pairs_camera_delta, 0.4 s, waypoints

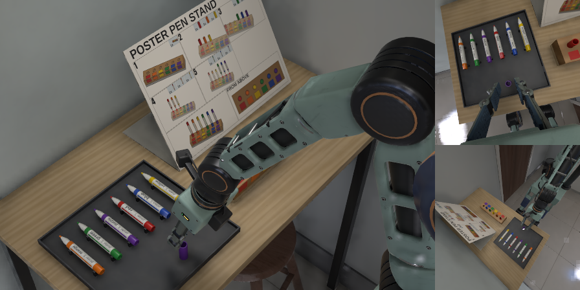R -62 168 1197, -26 49 83, 67 -53 52, 38. Camera 1067, 0 -70 -72

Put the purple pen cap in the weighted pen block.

position x=+0 y=+24 z=+25 rotation rx=+0.0 ry=-0.1 rz=+0.0
